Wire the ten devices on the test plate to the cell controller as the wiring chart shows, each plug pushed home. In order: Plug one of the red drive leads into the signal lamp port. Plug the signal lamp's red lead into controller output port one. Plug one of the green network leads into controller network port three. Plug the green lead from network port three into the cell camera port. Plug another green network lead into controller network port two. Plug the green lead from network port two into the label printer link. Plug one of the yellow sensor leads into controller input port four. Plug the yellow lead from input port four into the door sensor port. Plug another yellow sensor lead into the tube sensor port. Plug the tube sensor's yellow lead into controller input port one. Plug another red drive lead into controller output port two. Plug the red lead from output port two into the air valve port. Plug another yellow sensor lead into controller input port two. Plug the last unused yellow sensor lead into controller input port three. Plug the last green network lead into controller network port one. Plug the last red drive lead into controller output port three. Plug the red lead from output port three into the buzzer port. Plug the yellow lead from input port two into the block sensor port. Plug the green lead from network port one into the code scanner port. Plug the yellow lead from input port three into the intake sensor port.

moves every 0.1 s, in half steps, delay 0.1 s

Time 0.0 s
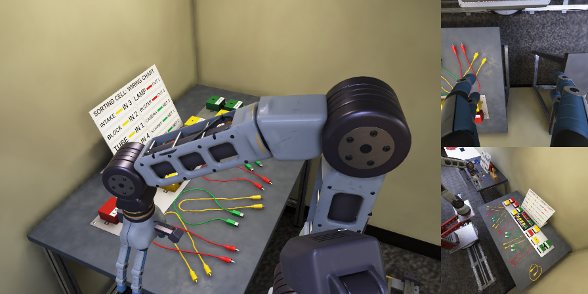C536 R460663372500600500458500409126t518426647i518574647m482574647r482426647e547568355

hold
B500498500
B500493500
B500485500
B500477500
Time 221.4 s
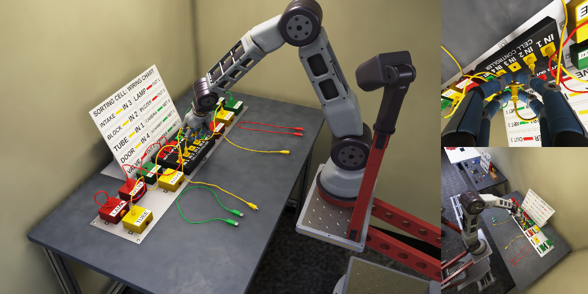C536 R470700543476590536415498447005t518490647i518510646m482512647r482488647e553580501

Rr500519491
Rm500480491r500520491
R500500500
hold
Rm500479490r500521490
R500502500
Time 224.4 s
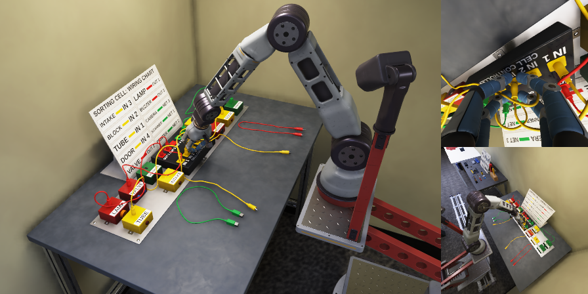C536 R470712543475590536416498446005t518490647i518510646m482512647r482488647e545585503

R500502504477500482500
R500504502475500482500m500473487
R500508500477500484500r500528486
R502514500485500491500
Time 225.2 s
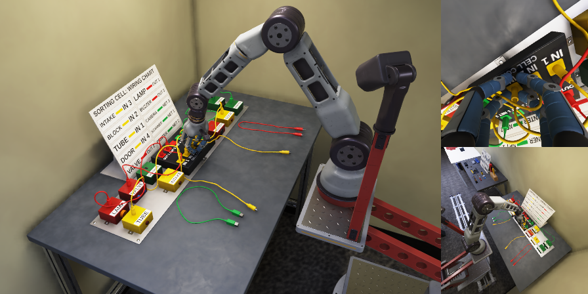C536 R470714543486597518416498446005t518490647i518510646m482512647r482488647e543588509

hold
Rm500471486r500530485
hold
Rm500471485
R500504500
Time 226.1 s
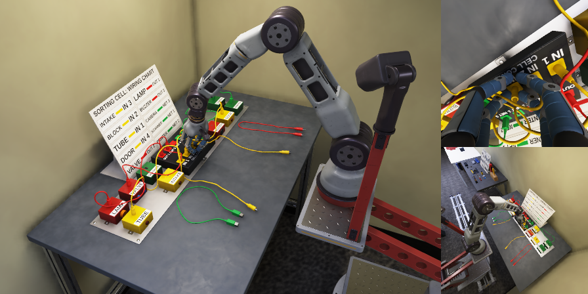C536 R470714543487598517416498446001t518492647i518509646m482513647r482488647e542588509

Rt500495500i500503500
Rt500491499i500507499m500500499r500499499
Rt500488499i500510499m500504499r500494499
Rt500490500i500510500m500506499r500492499
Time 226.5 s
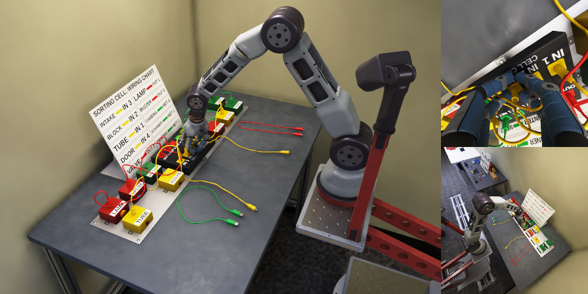C536 R470714543487598517416498446003t518490647i518510646m482514647r482487647e542588509

Rm500507499
Rm500504500r500497500
Rm500501500
Rm500499501
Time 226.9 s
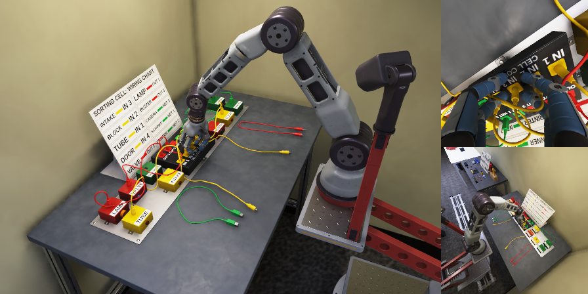C536 R470714543487598517416498446022t518481647i518519646m482520646r482480646e542588509

hold
hold
R500490500
R500480500
R498462500
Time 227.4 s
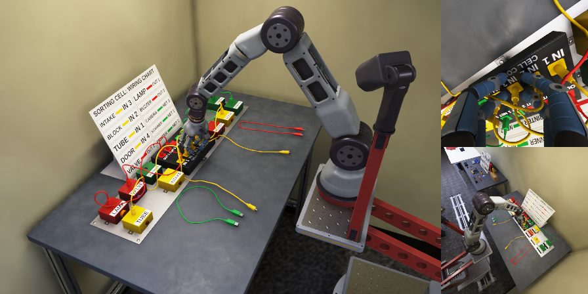C536 R470714543487598517416498446023t518480647i518519647m482519647r482480646e543588509

R498446498
R505436490496498496500
R511436479493496491500
R519444459487492483500
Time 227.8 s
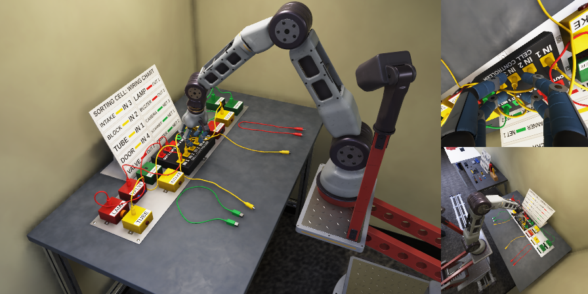C536 R470703542488598516416498446023t518480647i518519647m482519647r482480646e548584507

R530456442481490477500t500502500i500498500m500498500
R537470424474488470500m500498499
R542478413470484464500t500506498i500493498m500492497r500506498
R542484409468484462500t500501500i500499500m500499500r500500501
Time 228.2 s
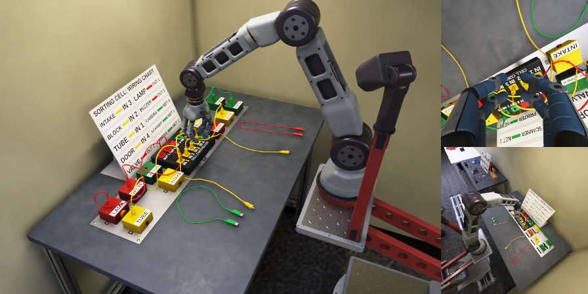C536 R477693530503600502420504440021t518482647i518518647m482518647r482480646e552582504

R544490409468484464500t500501500i500499500r500499500
R542502411466484464500t500498501i500502501r500500501
R542514411466484462500
R540528412468484462500m500501500
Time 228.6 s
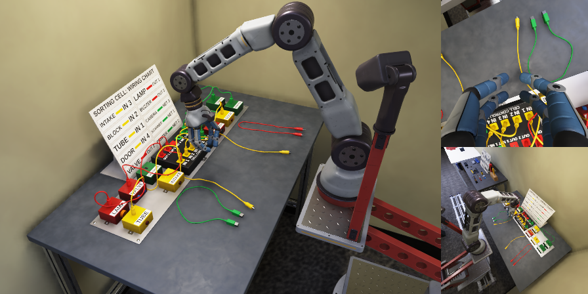C536 R487690509530594482430508429017t518483646i518516646m482516646r482481646e547584501

R540536414468484462500
R540542414468484462500
R540546414468484464500
R538546416468484464500
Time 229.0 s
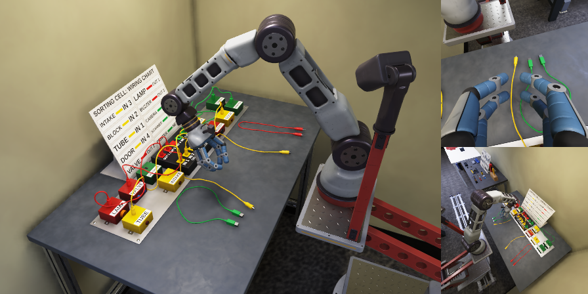C536 R496696490557576467442508419018t518483647i518517646m482517646r482483646e535592498

R535546420468486464500
R531550430474488470500
R526552446479490477500
R516548465487494485500
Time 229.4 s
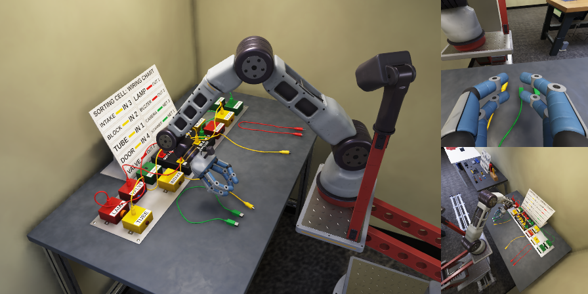C536 R504706472577551461454503411018t518483647i518517646m482517646r482483646e520605493

R507542482493498491500
R502530494
R500520498
R500510500
